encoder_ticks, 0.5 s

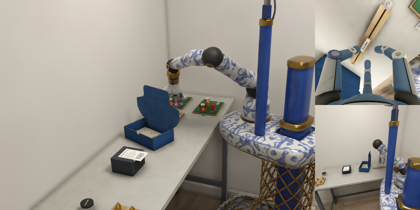R joints -79 51 -74 104 52 68 145, 456 213 943, 1 -2 -100, -92 -39 0, 40, tips 0 -28 147, 24 14 146, -24 14 147. Torso joints 529. Base. Camera -850 1481 1691, 70 -61 -37, -67 -74 -6
1150,2629,1209,3235,2642,2819,3698,40,0,-28,147,24,14,146,-24,14,147,529,0,0,2048

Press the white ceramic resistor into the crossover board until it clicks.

1157,2646,1230,3239,2668,2800,3693,39,0,-28,147,24,14,146,-24,14,147,529,0,0,2048
